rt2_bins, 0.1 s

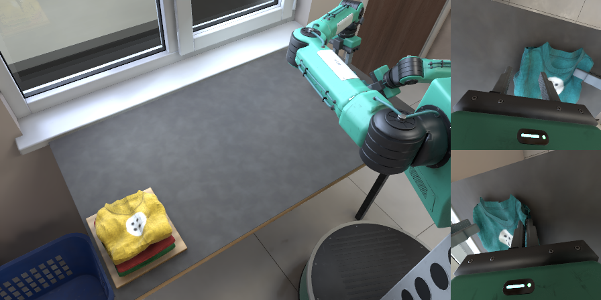R 575 -24 17, 50 23 -84, -77 -34 -55, 4. L 709 38 56, -12 -5 -99, -90 -41 13, 52. Base. Camera -366 686 921, 63 -12 -77, -16 -99 2

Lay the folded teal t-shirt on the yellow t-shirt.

0 128 128 128 128 128 128 255 128 128 124 128 128 128 134 128 128 128
